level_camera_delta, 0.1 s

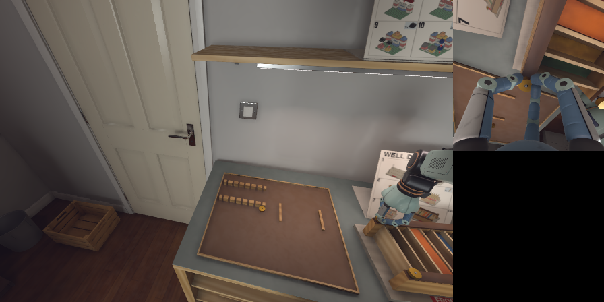R 559 585 373, -1 100 -1, -33 -1 -95, 14, tips 0 -19 145, 12 6 144, 2 13 139. Base. Camera 1574, 0 60 80, 100 0 0

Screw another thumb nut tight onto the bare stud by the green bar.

R495497504500471501503t500495500i503502500m495501500
